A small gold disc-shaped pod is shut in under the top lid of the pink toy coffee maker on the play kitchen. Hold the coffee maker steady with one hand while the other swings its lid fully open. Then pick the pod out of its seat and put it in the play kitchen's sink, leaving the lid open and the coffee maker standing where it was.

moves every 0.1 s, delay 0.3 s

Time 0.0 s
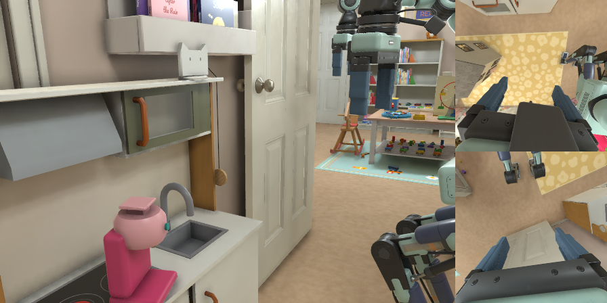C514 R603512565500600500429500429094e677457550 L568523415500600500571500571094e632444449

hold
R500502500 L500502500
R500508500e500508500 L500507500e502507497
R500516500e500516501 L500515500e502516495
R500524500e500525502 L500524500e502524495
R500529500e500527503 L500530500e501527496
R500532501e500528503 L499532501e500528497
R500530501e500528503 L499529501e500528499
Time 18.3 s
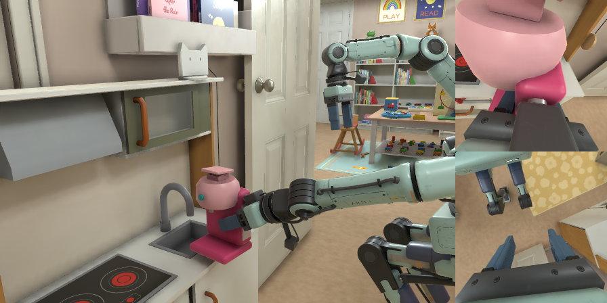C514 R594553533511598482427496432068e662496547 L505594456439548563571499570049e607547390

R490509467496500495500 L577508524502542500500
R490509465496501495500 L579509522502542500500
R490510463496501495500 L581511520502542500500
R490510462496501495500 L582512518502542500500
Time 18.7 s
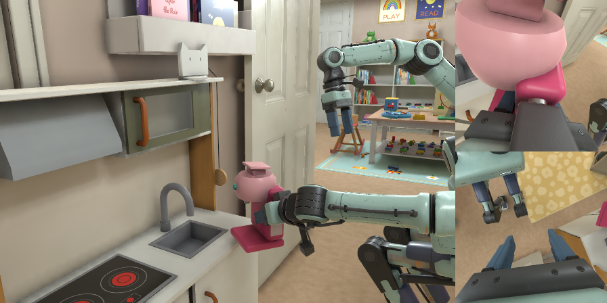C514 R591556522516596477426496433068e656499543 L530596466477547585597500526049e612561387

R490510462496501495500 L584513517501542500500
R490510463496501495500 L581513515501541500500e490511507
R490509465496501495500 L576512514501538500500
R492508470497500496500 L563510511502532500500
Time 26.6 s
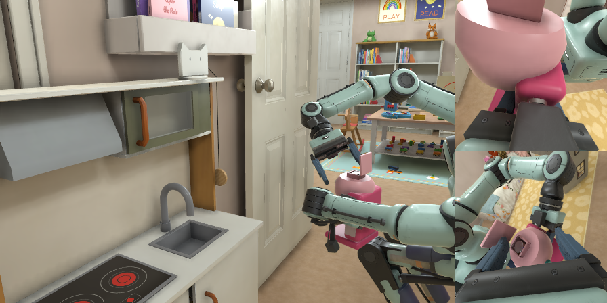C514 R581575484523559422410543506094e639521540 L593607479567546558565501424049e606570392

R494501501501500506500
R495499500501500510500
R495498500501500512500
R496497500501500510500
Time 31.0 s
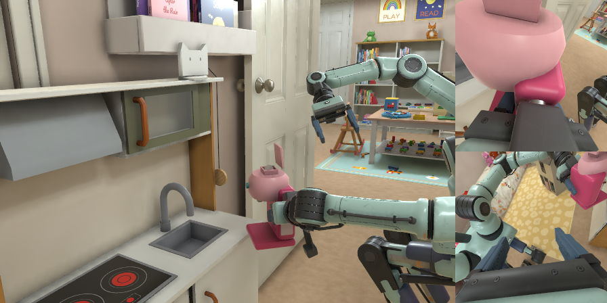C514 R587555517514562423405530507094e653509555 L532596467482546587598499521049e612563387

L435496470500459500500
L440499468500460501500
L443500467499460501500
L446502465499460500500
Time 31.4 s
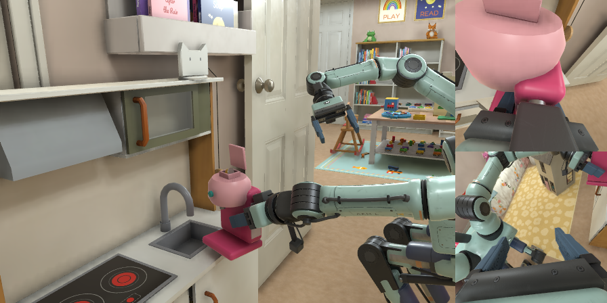C514 R587555517514562423405530507094e653509555 L507594457442546567575499566049e609553388

L448501465499461500500
L451500464499461501500
L453498465498462501500
L458497470498465501500e464494571
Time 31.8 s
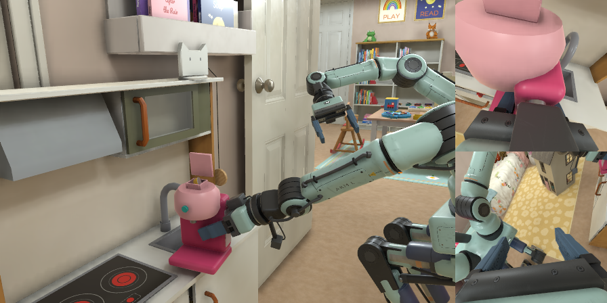C514 R587555517514562423405530507094e653509555 L487595445418547532535498594049e597531402

L463496477498469501500e470506562
L468498482498472501500e474516554
L469498488498474501500e476525548
L470499495499476501500e478535540
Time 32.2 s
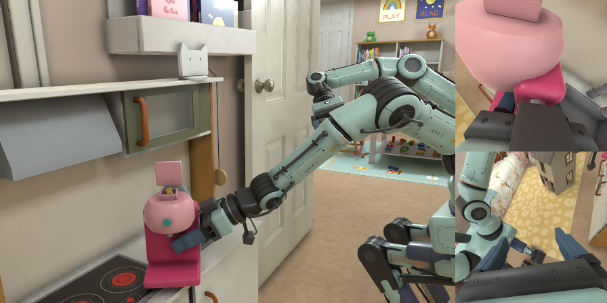C514 R587555517514562423405530507094e653509555 L470596433412547492491498600049e582522428

L472501501499478500500e480545533
L480506504499483500500
L489509504499490499500
L496509502
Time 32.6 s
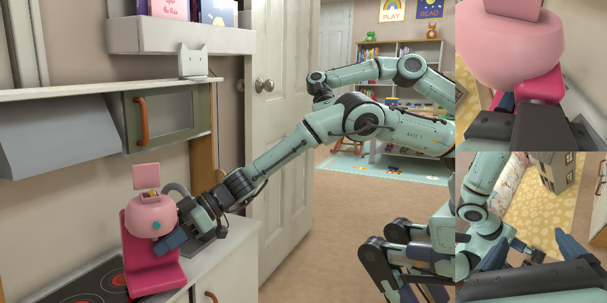C514 R587555517514562423405530507094e653509555 L459596429419546465460499591049e573530445

L499505501
L500503501
L499501501499500501540
L499500500500500501540
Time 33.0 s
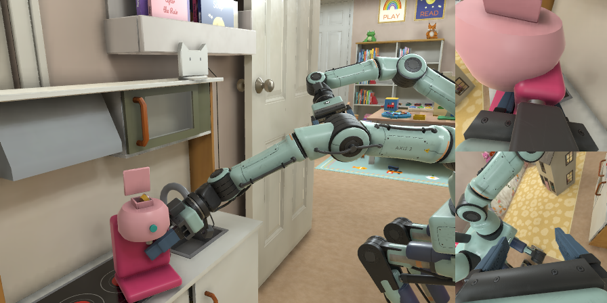C514 R587555517514562423405530507094e653509555 L455598430424547455449500586049e569542452

L500501500500500500530
hold
hold
hold
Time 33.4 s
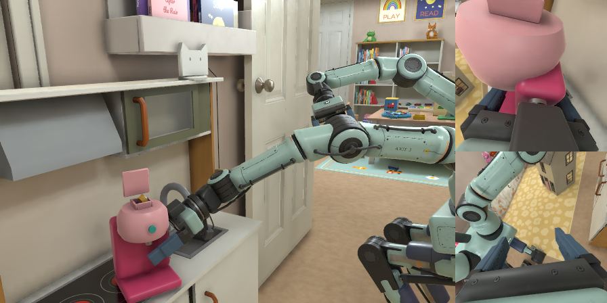C514 R587555517514562423405530507094e653509555 L455599430424546454449500586089e569543452

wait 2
L505497503
L511493507
L522485514
L533480519499501500500
L542474519492504501500
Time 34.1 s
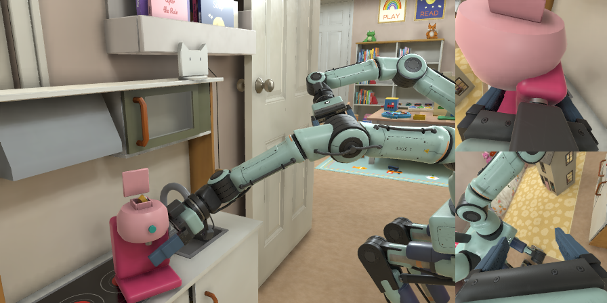C514 R587555517514562423405530507094e653509555 L455599430424546454449500586094e569543452

L544471515484509501495
L536475504474514501500
L524480494468518501496
L514487487464519502500
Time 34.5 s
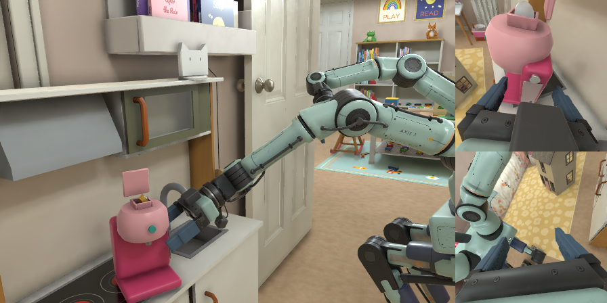C514 R587555517514562423405530507094e653509555 L465592436423545455450502587094e573526453

L508489485463520502497e502499488
L506490484463520502500e500502487
L505490483463521502497
L505491484463521503500
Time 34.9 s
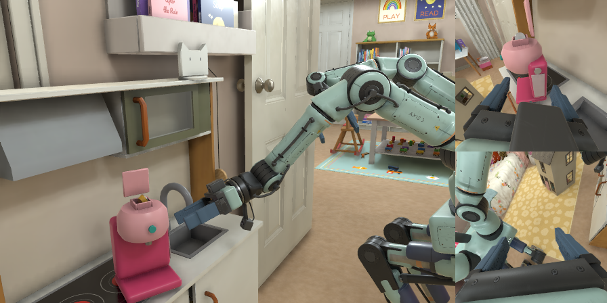C514 R587555517514562423405530507094e653509555 L476584435413527458468534589085e579515453

L504493485463521503497
R500500500 L504494485463521502500
L503493485464521502496
L502493485464520502500
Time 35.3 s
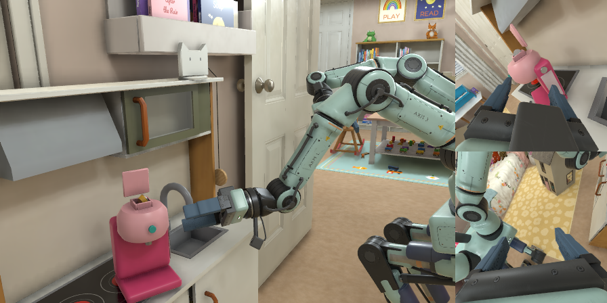C514 R587555517514562423405530507094e653509555 L478581429404509473487571570079e579516449

L500495486465520502500
L494497489469517502500
L488497493476513501500
L486498498486508501500
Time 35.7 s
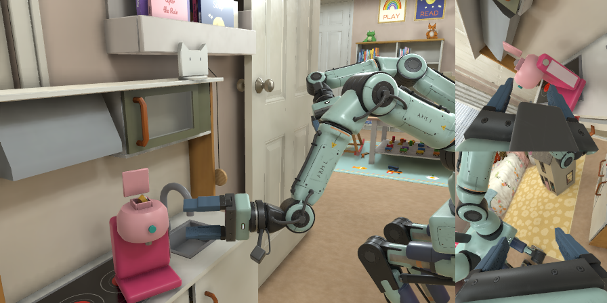C514 R587555517514562423405530507094e653509555 L479578424400499497498594533072e578518444

L488499500
L493500501
hold
hold
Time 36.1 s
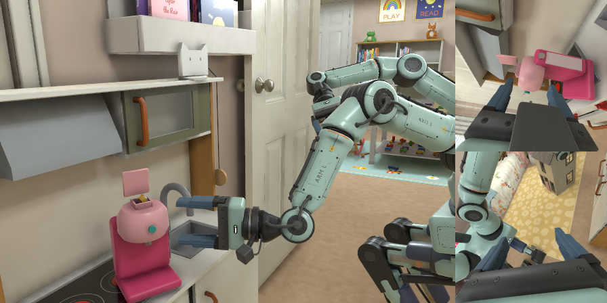C514 R587555517514562423405530507094e653509555 L476577421401500515500600501072e577523441

hold
hold
hold
hold
L497500500
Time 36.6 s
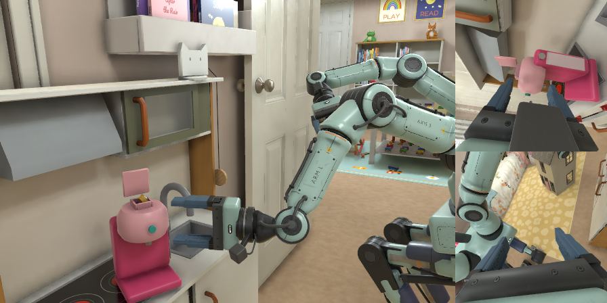C514 R587555517514562423405530507094e653509555 L474577421401500516500600500072e576524441

L494500501
L489500502
L485500503
L483500503
L482500503
L486500502
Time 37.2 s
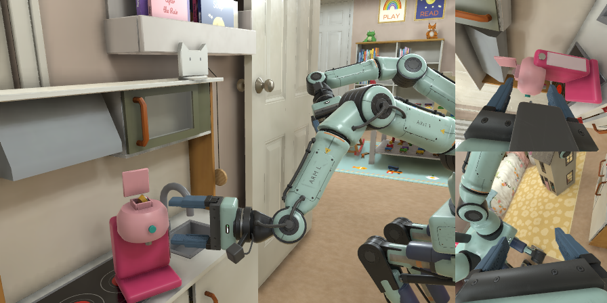C514 R587555517514562423405530507094e653509555 L472577421401500516500600500072e576525441

L490500501
hold
hold
L500500500
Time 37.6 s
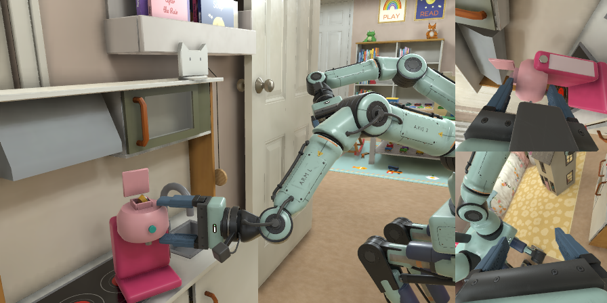C514 R587555517514562423405530507094e653509555 L466577422401500516500600500072e574529441

L500500500500499500460
L500500500500499500460
L500500500500500500460
L500500500500500500490
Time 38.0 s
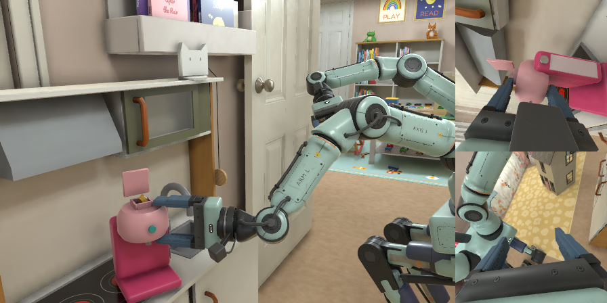C514 R587555517514562423405530507094e653509555 L465577422401500516500600500072e574530441

L500500500500500500490
L500500500500500500490
hold
hold
hold
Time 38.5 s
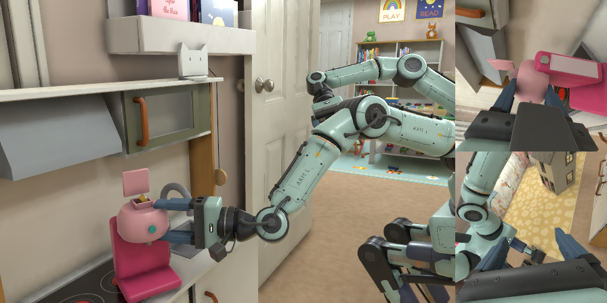C514 R587555517514562423405530507094e653509555 L465577422401500515500600500058e574530441

hold
L500499500
L500497500
L500493500500496500500
L500490500500492500500
L499490500500483501500
L499494500500476501500
L498498499500471501500
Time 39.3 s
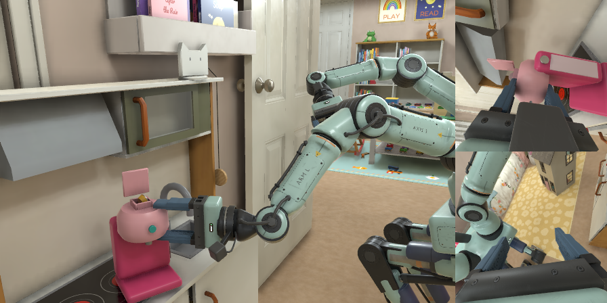C514 R587555517514562423405530507094e653509555 L465577422401500515500600500058e574529441

L499498499501469501500
L498499498501468501500
L498499498500468500500
L496501498500470500500
